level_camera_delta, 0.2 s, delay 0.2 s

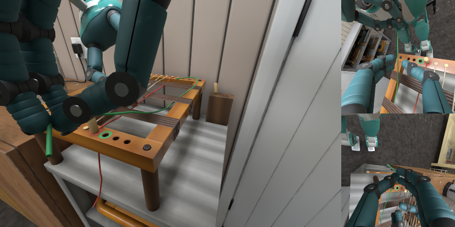R -77 47 88, -46 88 -9, -88 -45 15, 0, tips 0 -6 146, 12 4 147, -12 5 147. L -68 61 196, 36 61 -71, -82 57 7, 14, tips 0 16 146, 12 -15 146, -12 -15 147. Base. Head 12 30. Camera 279, 0 50 87, 100 0 0

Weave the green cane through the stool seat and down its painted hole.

Rt500506498i500495498m500495498 L507509484496500501499t500500500i500499500m500499500 B500500500
